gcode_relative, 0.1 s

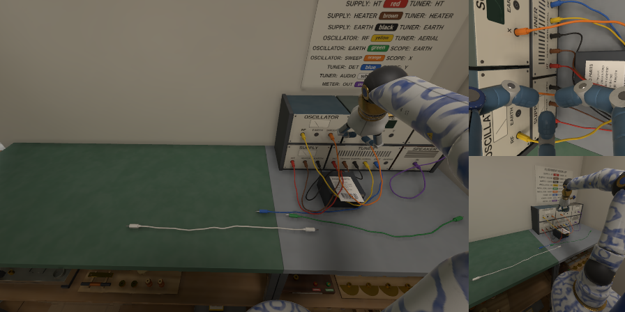R 569 -216 268, 52 -33 -79, -64 46 -61, 19, tips 0 -18 133, 15 9 132, -15 9 132. Base. Head 1 39. Camera 25 153 619, 78 2 -63, 2 -100 0

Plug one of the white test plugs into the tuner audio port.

G91 G1 X-10.1 Y17.1 Z-18.0 A0.3 B0.2 C-5.1 S19.1
